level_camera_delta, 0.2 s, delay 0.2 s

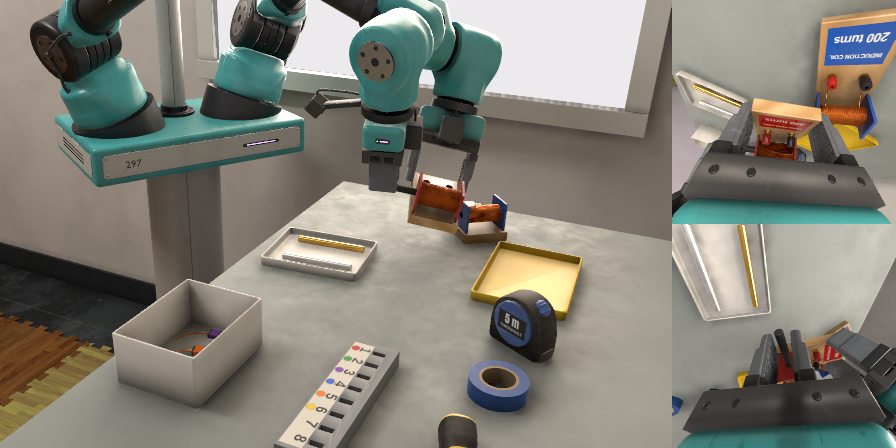R 77 335 922, 3 97 24, 17 -24 96, 19. L 162 365 1000, -20 94 -29, 98 18 -11, 69. Camera 450, 1 41 91, 100 -3 0

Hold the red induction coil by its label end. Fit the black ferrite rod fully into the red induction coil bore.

R469499503502496511500 L493497501499500500488
